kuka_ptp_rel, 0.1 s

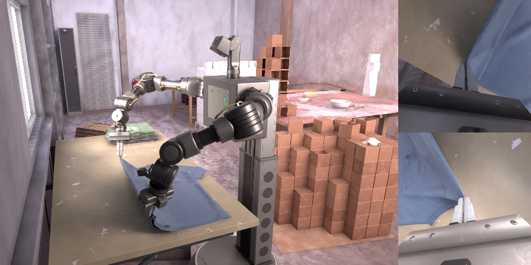R joints 99 48 -122 94 -38 16 -112, 575 -291 895, 15 45 -88, 95 -31 0, 2. L joints 99 53 -122 86 -42 24 -123, 580 366 894, 14 -45 -88, -95 -30 0, 3. Torso joints 737. Base. Camera 812 1340 1467, -38 -88 -27, -92 40 0

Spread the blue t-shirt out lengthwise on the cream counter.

R: GRIP(0.0)
L: GRIP(0.0)
SET_base({forward 2.2, left 0.0, turn_left 0.00})
